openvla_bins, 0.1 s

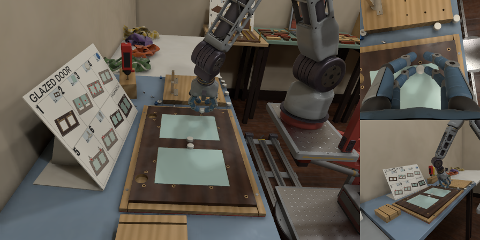R 84 -57 989, 1 50 87, 99 10 -7, 13, tips 19 -14 147, 18 15 147, -18 16 147, -18 -16 147. Base. Camera 1356, 5 -85 -53

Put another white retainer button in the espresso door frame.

128 128 128 128 128 128 26 128 128 128 128 128 128 128 128 128 128 129 128 128 128 128
